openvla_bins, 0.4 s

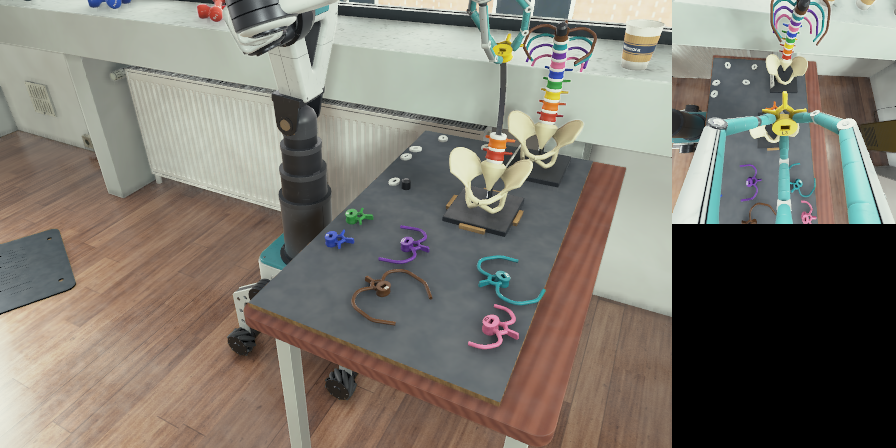R 328 -344 1051, 41 50 77, 53 56 -64, 29, tips 0 -21 199, 19 11 199, -18 10 199. Base. Camera 1451, -4 -83 -55

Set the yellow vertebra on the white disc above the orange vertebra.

133 136 143 123 126 132 21 128 128 128 128 128 128 128 128 128 128 128 128
